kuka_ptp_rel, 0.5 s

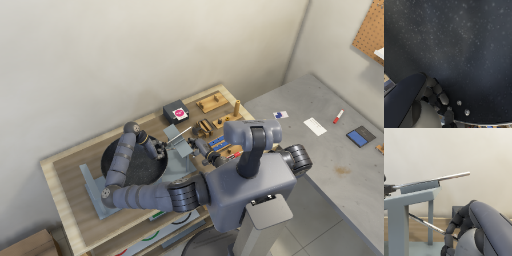R joints 12 19 -58 106 -47 -37 105, 486 73 105, 49 64 -59, 83 -13 55, 0, tips 17 41 106, 19 56 108, 7 45 63, -11 43 56, -22 42 51. L joints 42 51 -40 99 102 -100 164, 455 197 181, 11 -87 -48, 69 -29 67, 4, tips 18 -33 106, 18 -61 108, 6 -44 74, -10 -40 66, -21 -39 60. Torso joints 729. Base. Camera -417 386 1478, 58 -22 -78, -33 -94 2

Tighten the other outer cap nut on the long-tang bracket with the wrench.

L: PTP_REL {A1 0.09, A2 -0.17, A3 -0.08, A4 -0.01, A5 -0.08, A6 0.01, A7 0.15}
L: GRIP(0.0)
L: SET_thumb({thumb_x -0.1, thumb_y -3.9, thumb_z 0.5})
L: SET_index({index_x 1.4, index_y 4.2, index_z 0.7})
